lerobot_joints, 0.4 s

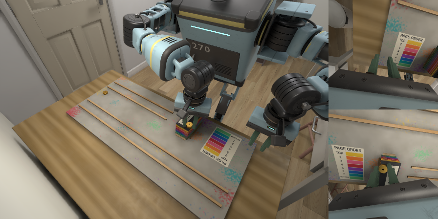R joints 123 -7 -98 75 -84 84 -119, 471 111 84, 1 -1 -100, 35 -94 1, 23. L joints 118 69 -88 120 91 -91 50, 431 332 103, 1 -1 -100, -2 -100 1, 24. Torso joints 391. Base. Camera 833 277 561, -55 -43 -72, -60 80 -2
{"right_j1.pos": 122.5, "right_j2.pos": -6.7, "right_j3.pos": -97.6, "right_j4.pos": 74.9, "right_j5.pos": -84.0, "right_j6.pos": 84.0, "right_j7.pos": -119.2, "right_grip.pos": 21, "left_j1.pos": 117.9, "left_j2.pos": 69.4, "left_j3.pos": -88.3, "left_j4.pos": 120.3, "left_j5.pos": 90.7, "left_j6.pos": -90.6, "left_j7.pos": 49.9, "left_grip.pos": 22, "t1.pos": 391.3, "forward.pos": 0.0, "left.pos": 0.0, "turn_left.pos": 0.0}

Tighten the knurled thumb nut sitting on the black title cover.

{"right_j1.pos": 123.0, "right_j2.pos": -6.9, "right_j3.pos": -99.0, "right_j4.pos": 74.8, "right_j5.pos": -83.0, "right_j6.pos": 82.8, "right_j7.pos": -66.3, "right_grip.pos": 15, "left_j1.pos": 117.7, "left_j2.pos": 69.4, "left_j3.pos": -88.5, "left_j4.pos": 120.1, "left_j5.pos": 90.5, "left_j6.pos": -90.4, "left_j7.pos": 49.9, "left_grip.pos": 22, "t1.pos": 393.2, "forward.pos": 0.0, "left.pos": 0.1, "turn_left.pos": 0.0}
